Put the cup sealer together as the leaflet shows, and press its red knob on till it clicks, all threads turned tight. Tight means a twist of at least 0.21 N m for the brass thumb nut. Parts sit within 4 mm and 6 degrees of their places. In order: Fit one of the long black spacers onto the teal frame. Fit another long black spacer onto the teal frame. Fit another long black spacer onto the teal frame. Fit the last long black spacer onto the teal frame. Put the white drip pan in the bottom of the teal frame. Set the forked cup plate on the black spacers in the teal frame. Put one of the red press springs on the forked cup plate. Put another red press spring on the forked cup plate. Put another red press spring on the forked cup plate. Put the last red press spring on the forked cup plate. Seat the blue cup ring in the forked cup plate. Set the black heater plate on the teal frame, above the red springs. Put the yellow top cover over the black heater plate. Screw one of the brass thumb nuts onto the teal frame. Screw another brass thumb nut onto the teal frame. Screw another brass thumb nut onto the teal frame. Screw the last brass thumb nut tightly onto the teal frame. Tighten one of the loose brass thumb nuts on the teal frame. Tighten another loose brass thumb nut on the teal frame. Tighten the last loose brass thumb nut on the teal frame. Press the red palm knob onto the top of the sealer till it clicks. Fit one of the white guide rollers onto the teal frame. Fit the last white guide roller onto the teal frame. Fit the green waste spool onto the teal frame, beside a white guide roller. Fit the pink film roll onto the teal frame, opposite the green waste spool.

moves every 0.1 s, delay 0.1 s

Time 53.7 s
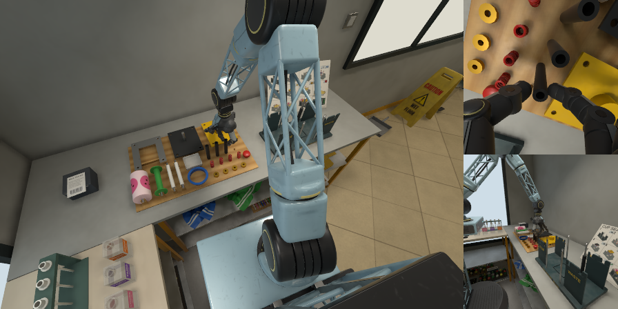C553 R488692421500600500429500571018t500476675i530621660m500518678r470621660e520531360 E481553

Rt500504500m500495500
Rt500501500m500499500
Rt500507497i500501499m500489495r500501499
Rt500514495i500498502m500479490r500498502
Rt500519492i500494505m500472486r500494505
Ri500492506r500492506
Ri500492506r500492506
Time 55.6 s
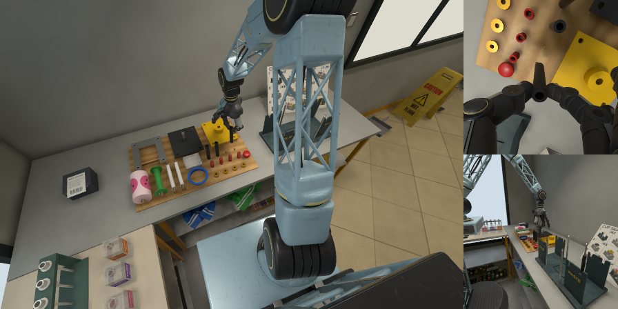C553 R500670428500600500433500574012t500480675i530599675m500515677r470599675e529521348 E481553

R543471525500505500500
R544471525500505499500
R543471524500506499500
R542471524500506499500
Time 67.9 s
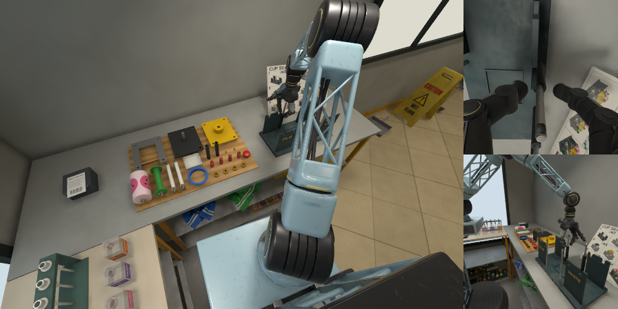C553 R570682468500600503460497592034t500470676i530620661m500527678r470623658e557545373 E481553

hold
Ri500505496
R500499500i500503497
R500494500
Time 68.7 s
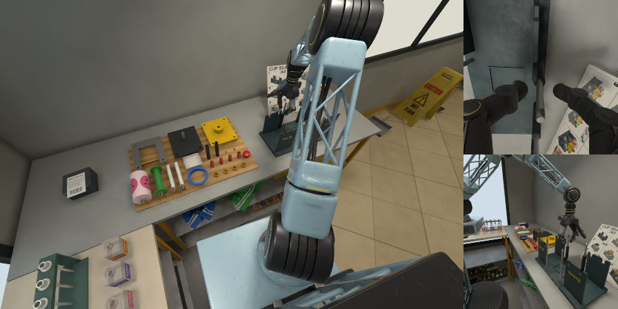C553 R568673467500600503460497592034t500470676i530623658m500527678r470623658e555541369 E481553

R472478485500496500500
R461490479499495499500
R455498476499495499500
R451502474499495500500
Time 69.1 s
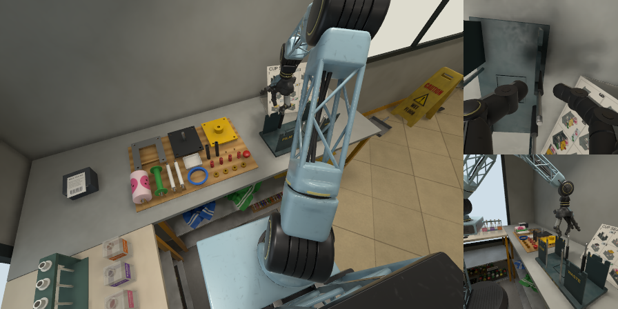C553 R554668459500600503455497589034t500470676i530625657m500527678r470623658e548533363 E481553

R452503474499495500500
R452503474499494500500
R451503474499494500500
R451503474499494500500
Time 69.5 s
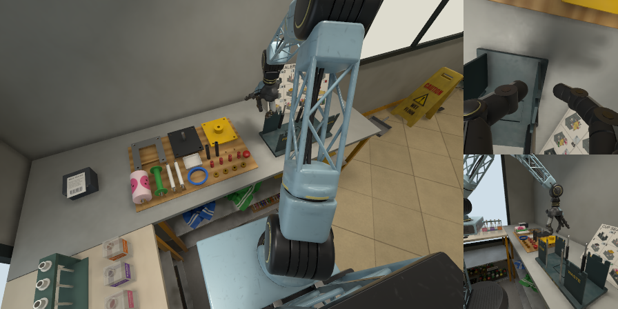C553 R534669448500600503448498585034t500470676i530625657m500527678r470623658e540528357 E481553

R452502474499495500500
R452503474499495501500
R451503474499494501500
R451503474499494500500
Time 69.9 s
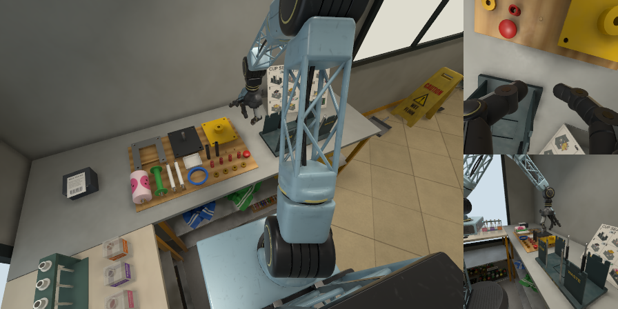C553 R514670438500600502441499581034t500470676i530625657m500527678r470623658e532524353 E481553

R451503474499494500500
R452503474499495500500
R453503474499495500500
R453503475500495500500
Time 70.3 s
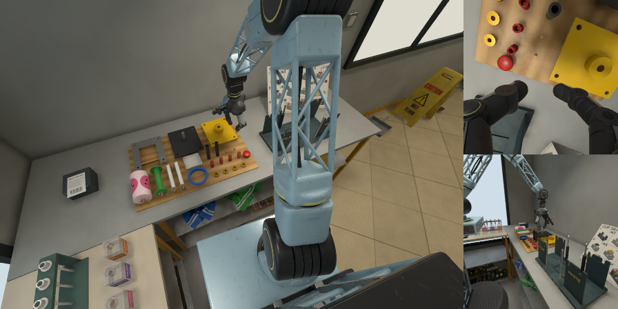C553 R494672427501600501435500576034t500470676i530625657m500527678r470623658e523522349 E481553

R454504476500494501500
R461506479499495501500
R470510483499496500500
R481517490
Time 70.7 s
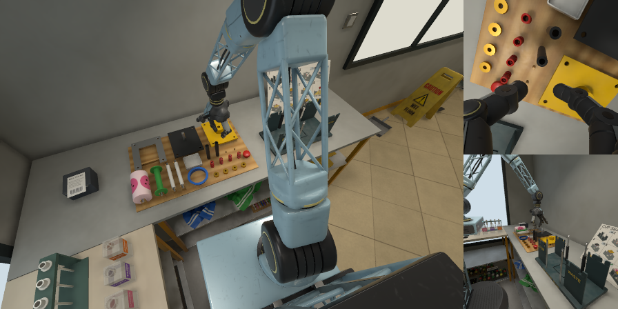C553 R478674418500600500430500571034t500470676i530625657m500527678r470623658e515522348 E481553

R490523495
R497521498
R500515499
R500507500
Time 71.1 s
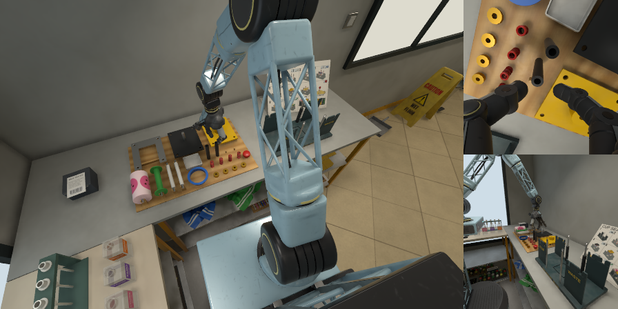C553 R475683417501600500429500571034t500470676i530625657m500527678r470623658e512526352 E481553

hold
hold
hold
R501504499
R502510499
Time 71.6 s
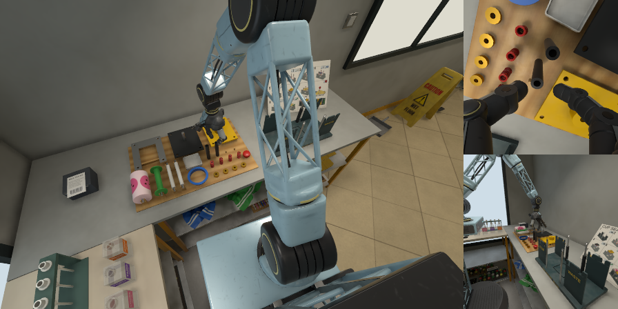C553 R475683417500600500429500571034t500470676i530625657m500527678r470623658e512526353 E481553

R503516498
R503519498
R502516499
R500511500
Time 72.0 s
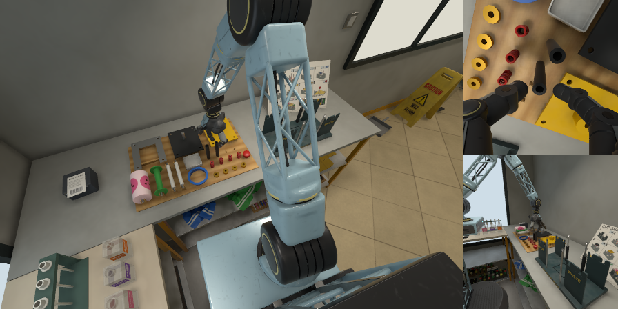C553 R476690416500600500429500571034t500470676i530625657m500527678r470623658e511529356 E481553

hold
R500501500
hold
Rt500503500m500498500r500502498
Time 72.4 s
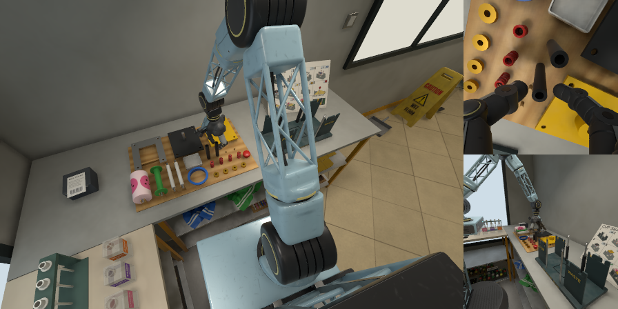C553 R476692416500600500429500571034t500470676i530625657m500527678r470623658e510530357 E481553

Rt500504500m500496500
Rt500504500
Rt500504500m500496500r500502498
Rt500504500m500496500
Rt500504500m500496500
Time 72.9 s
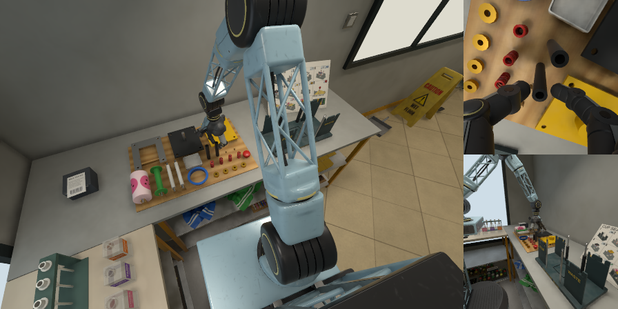C553 R476692416500600500429500571025t500475675i530625657m500523678r470622659e511530357 E481553

Rt500504500m500496500
Rt500504500m500496500
Rt500504500m500496500
Rt500499500m500501500
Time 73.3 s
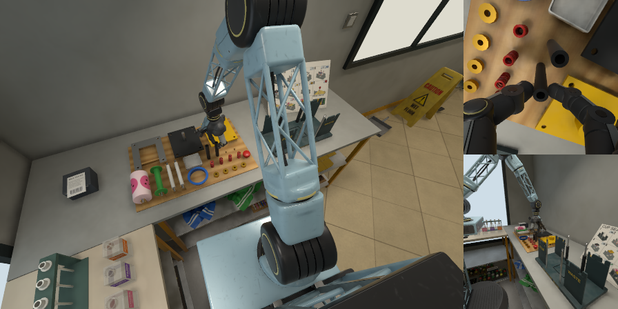C553 R476692417500600500429500571016t500479676i530625657m500519678r470622660e511530357 E481553

Rt500505498i500497503m500490496r500501499
Rt500512495i500493506m500480491r500498502
Rt500518492i500493506m500473487r500494505
Ri500492506m500475489r500492506
Rt500517493i500492506m500475489r500492506
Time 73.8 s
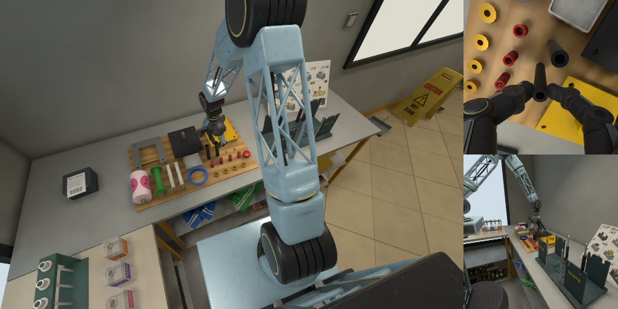C553 R476692416500600500429500571012t500481675i530618662m500516677r470617663e511530357 E481553

Ri500492506r500494504
Ri500492505r500498501
Ri500492505
Ri500492505r500502498
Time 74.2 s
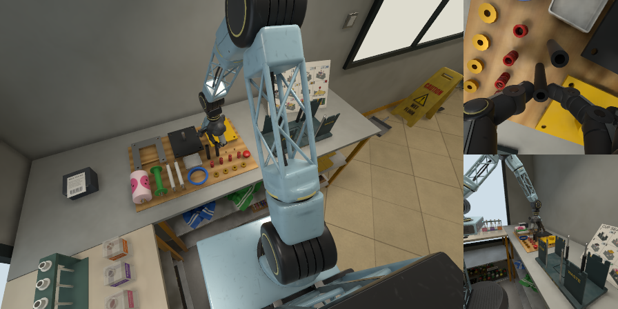C553 R476692417500600500429500571012t500481675i530608669m500516677r470605672e511530357 E481553

R500496500i500492505
R500490500
R501480500
R502470500
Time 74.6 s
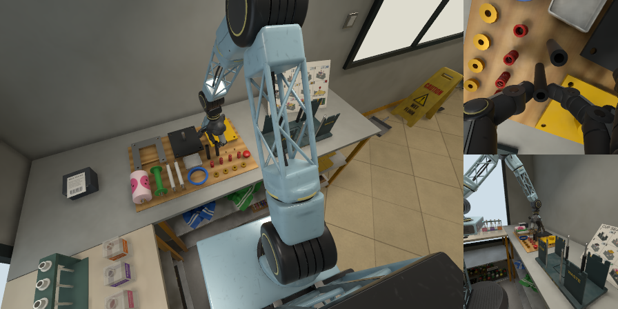C553 R476689417500600501429500571012t500481675i530600675m500516677r470602674e512528355 E481553

R508465501
R519468503500501500500
R533474506500502500500
R544478509499504500500
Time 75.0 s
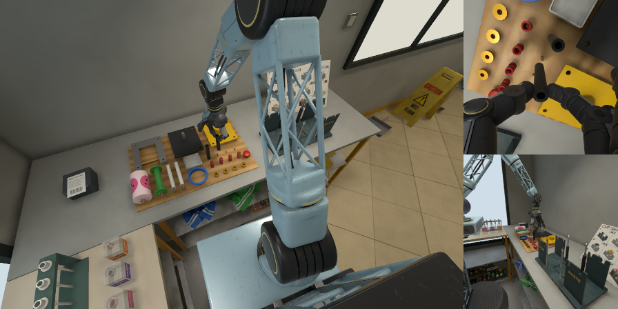C553 R481676417500600501430500571012t500481675i530599675m500516677r470602674e518521347 E481553

R550479510499504500500
R552479511500504500500
R553480510500504500500
R552479510500504500500
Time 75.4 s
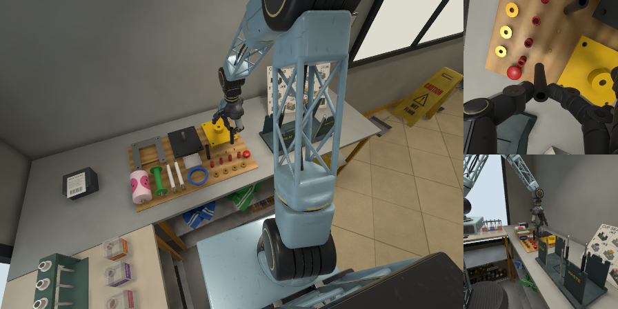C553 R502667421500600501434499575012t500481675i530599675m500516677r470602674e528517342 E481553

R552480510500504500500
R551479510500504499500
R552480510500504499500
R552479510500504500500
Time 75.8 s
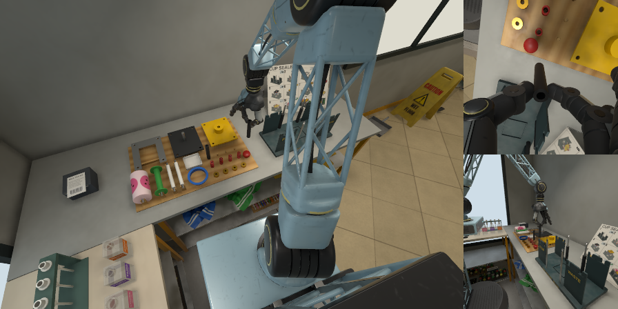C553 R523659425500600501438499579012t500481675i530599675m500516677r470602674e536515338 E481553

R552479510500504500500
R552479510500504499500
R551480510500504499500
R551480510500504500500
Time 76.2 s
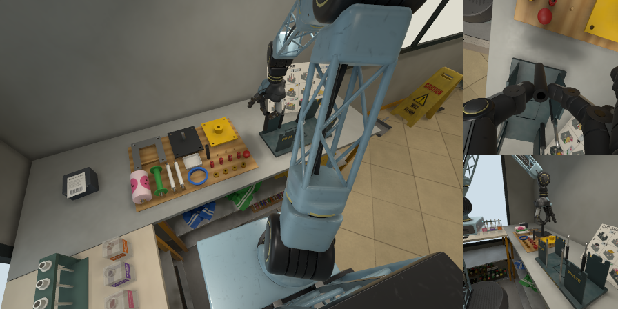C553 R544650429500600501443499582012t500481675i530599675m500516677r470602674e543514335 E481553

R552480510500504500500
R552480510501504499500
R552480510501504499500e518502500
R552479510500505500500
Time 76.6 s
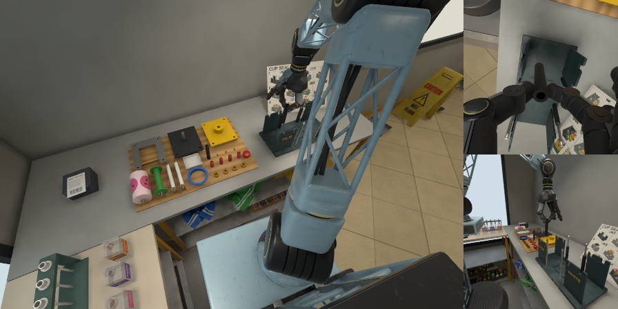C553 R566642433500600502448498585012t500481675i530599675m500516677r470602674e550514334 E481553

R552479510500505500500
R552480511500504500500
R551479510500504499500
R552480510500504499500
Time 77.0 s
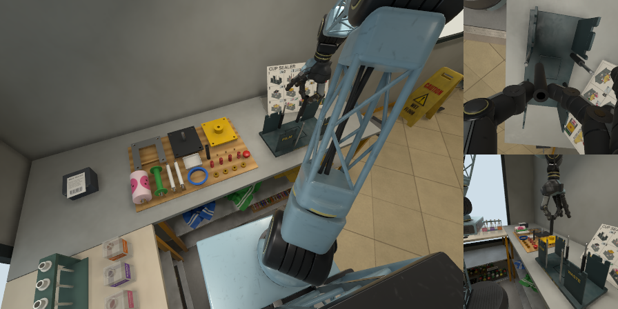C553 R587633438500600502453498588012t500481675i530599675m500516677r470602674e557517337 E481553

R550481510501504499500
R547481509501504500500
R542485507500503500500
R535490507500502500500
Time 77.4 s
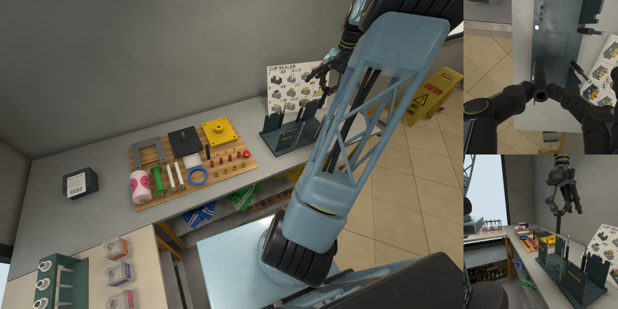C553 R607625441500600502458498591012t500481675i530599675m500516677r470602674e564520340 E481553

R525501505500502499500
R515511503
R507518501
R502515501
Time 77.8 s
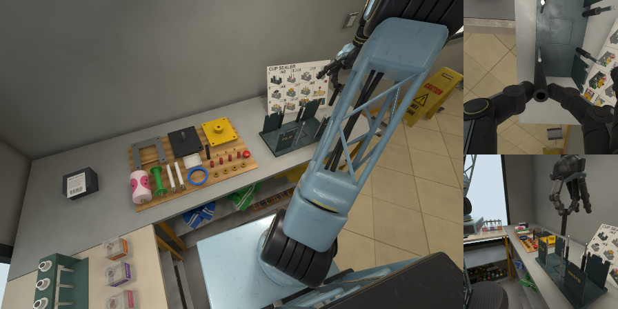C553 R617627443500600502460498592012t500481675i530599675m500516677r470602674e568524344 E481553

R500509500
hold
hold
hold
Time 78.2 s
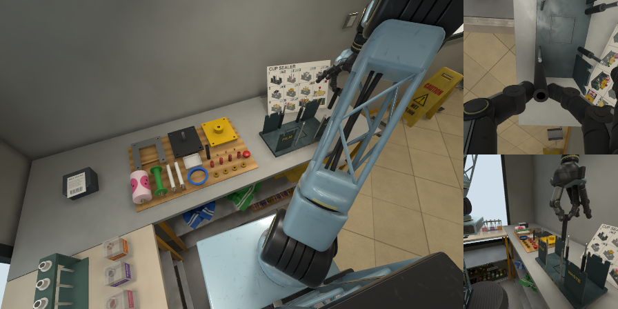C553 R617630443501600502460498592012t500481675i530599675m500516677r470602674e568524344 E481553

R500504499501500501500
R500509499
R500515499502500501500
R499518500
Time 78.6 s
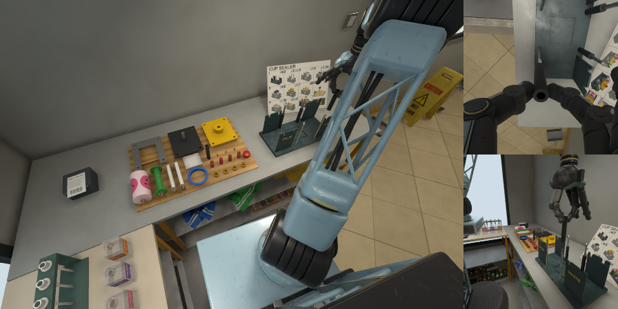C553 R617634443500600503460497592012t500481675i530599675m500516677r470602674e569524344 E481553

R499515499
R500510500
R500504500
hold
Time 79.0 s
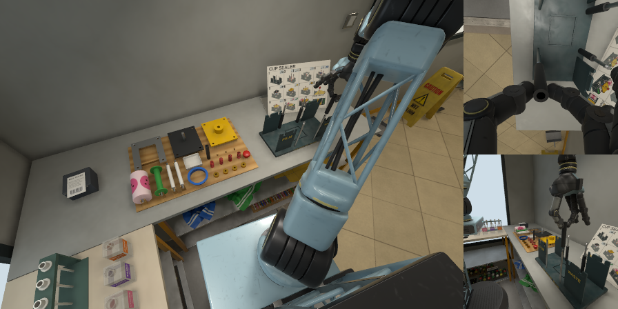C553 R617639443499600504460496592012t500481675i530599675m500516677r470602674e570525345 E481553

hold
R500500500
R500501500
R500503500
R499503500
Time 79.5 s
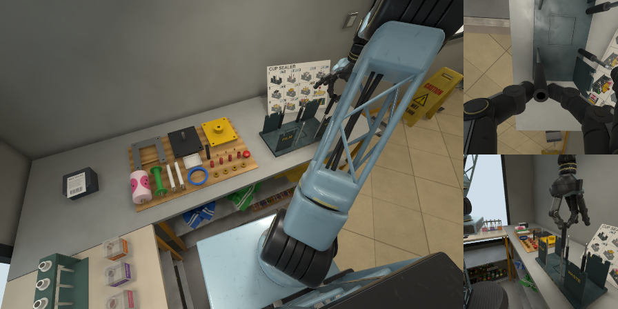C553 R617639443499600504460496592012t500481675i530599675m500516677r470602674e570525345 E481553

R499503500
R500503500
R500503500
R500503500
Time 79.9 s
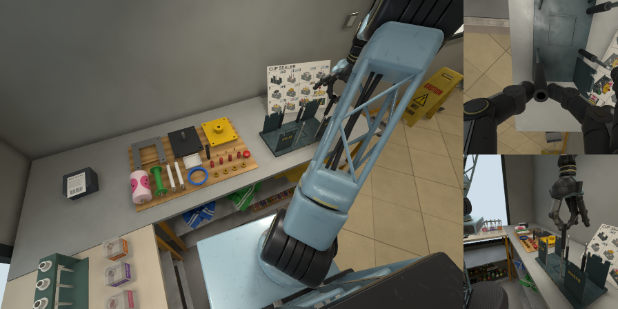C553 R617640443499600504460496592012t500481675i530599675m500516677r470602674e570526346 E481553

R500503500
R500503500
R500504500
R500505500
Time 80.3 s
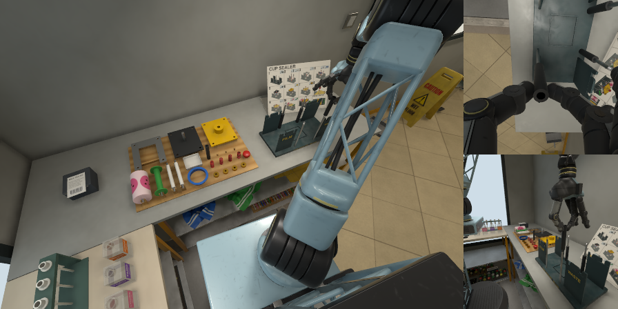C553 R617642443499600504460496592012t500481675i530599675m500516677r470602674e570526346 E481553

R500505500
R500505500
R500505499
R499504499
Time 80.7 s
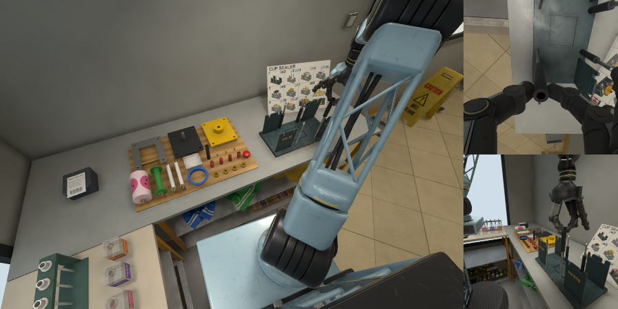C553 R617644443499600504460496592012t500481675i530599675m500516677r470602674e571527347 E481553

R500503500
hold
R500500500
hold
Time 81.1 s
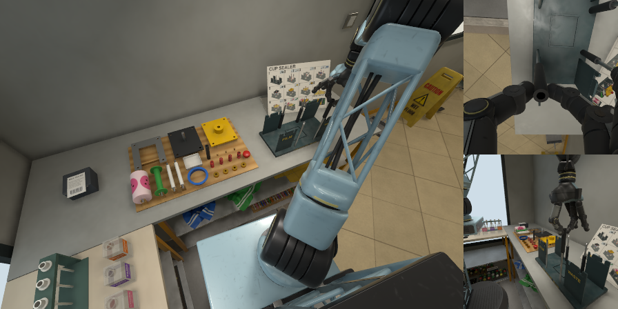C553 R617645443499600504460496592012t500481675i530599675m500516677r470602674e571527347 E481553

hold
R500507500
R500516500
R500530500
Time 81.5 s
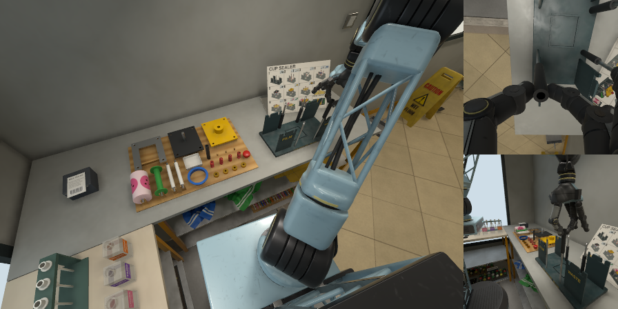C553 R617648443499600504460496592012t500481675i530599675m500516677r470602674e571528348 E481553

R499540500
R499548499
R499549500
R499549499
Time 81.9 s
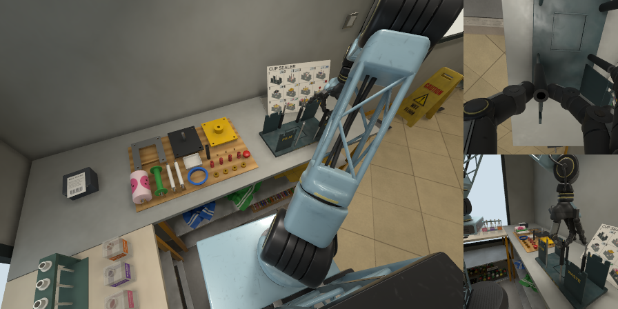C553 R617666443499600504460496592012t500481675i530599675m500516677r470602674e574534354 E481553

R499548499
R499544499
R498537500
R498525500
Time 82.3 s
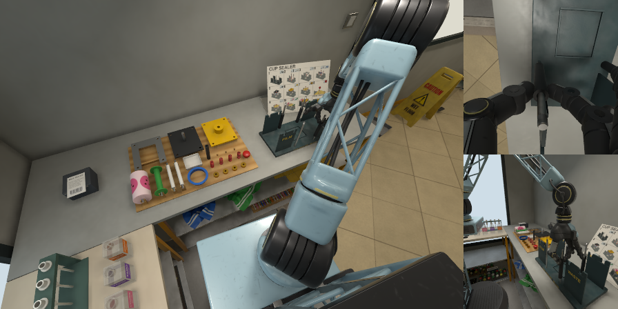C553 R617684443499600504460496592012t500481675i530599675m500516677r470602674e578542361 E481553

R498515499
R499507499
hold
hold
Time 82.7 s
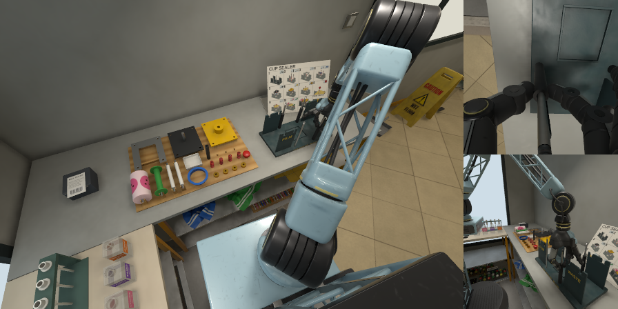C553 R617688443500600504460496592012t500481675i530599675m500516677r470602674e579544363 E481553

hold
Rt500512495m500480491r500505497
Rt500504499m500493498r500502499
R498499500t500499500m500500501r500501500
Rm500501500r500499500
